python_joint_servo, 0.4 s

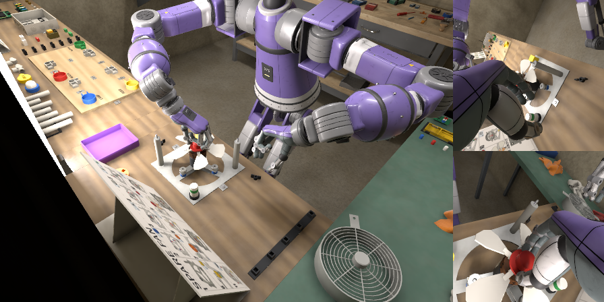R joints 104 23 -95 88 117 -63 -65, 425 41 112, 0 -1 -100, -51 86 -1, 33, tips 15 23 125, 24 71 126, 7 71 125, -10 40 65. L joints 97 88 -78 114 127 -65 -100, 391 283 192, 39 -13 -91, 32 95 0, 39, tips 15 -20 124, 24 -74 125, 6 -74 125, -10 -40 66. Torso joints 471. Base. Camera 841 566 727, -52 -49 -70, -72 70 4
right.servo_j([1.820, 0.398, -1.663, 1.531, 2.046, -1.106, -1.136])
right.gripper.move(0.033)
right.move_thumb(0.015, 0.023, 0.125)
right.move_index(0.024, 0.071, 0.126)
right.move_middle(0.007, 0.071, 0.125)
right.move_ring(-0.010, 0.040, 0.065)
left.servo_j([1.695, 1.539, -1.366, 1.994, 2.208, -1.129, -1.745])
left.gripper.move(0.039)
left.move_thumb(0.015, -0.020, 0.124)
left.move_index(0.024, -0.074, 0.125)
left.move_middle(0.006, -0.074, 0.125)
left.move_ring(-0.010, -0.040, 0.066)
torso.move(0.471)
base.move(0.000, 0.000, 0.000)

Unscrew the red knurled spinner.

right.servo_j([2.009, 0.516, -1.929, 1.869, 1.622, -0.603, -0.129])
right.move_middle(0.006, 0.072, 0.125)
right.move_ring(-0.010, 0.040, 0.066)
left.servo_j([1.692, 1.537, -1.369, 1.992, 2.206, -1.127, -1.746])
left.move_index(0.024, -0.073, 0.125)
torso.move(0.472)
